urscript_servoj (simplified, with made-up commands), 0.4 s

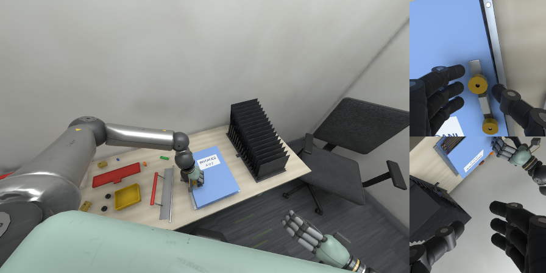R joints -14 97 -81 129 53 27 -8, 272 -276 240, 68 69 -26, -41 65 64, 32, tips 0 -26 145, 23 23 147, 0 24 147, -23 24 146. L joints 69 37 -102 111 -66 -23 82, 399 119 85, 1 -11 -99, -21 97 -11, 34, tips 0 27 145, 23 -24 146, 0 -25 146, -23 -24 147. Torso joints 854. Base. Head 10 50. Camera 129 12 797, 63 11 -77, 17 -98 0
right: servoj([-0.2390, 1.6917, -1.4165, 2.2512, 0.9288, 0.4798, -0.1463])
right: rq_move(191)
right: set_thumb([0.000, -0.026, 0.145])
right: set_index([0.023, 0.023, 0.147])
right: set_middle([0.000, 0.024, 0.147])
right: set_ring([-0.023, 0.024, 0.146])
left: servoj([1.2011, 0.6446, -1.7719, 1.9350, -1.1544, -0.4021, 1.4234])
left: rq_move(187)
left: set_thumb([0.000, 0.027, 0.145])
left: set_index([0.023, -0.024, 0.146])
left: set_middle([0.000, -0.025, 0.146])
left: set_ring([-0.023, -0.024, 0.147])
set_torso([0.854])
set_base([0.000, 0.000, 0.0000])
set_head([0.1758, 0.8723])

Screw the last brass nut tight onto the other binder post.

right: servoj([-0.2387, 1.6938, -1.4165, 2.2529, 0.9291, 0.4795, -0.1455])
right: rq_move(190)
right: set_index([0.023, 0.023, 0.146])
right: set_middle([0.000, 0.023, 0.147])
left: servoj([1.1422, 0.6331, -1.7181, 1.9768, -1.2173, -0.5378, 2.1700])
left: set_thumb([0.000, 0.027, 0.144])
left: set_middle([0.000, -0.026, 0.147])
set_base([0.000, 0.000, 0.0002])
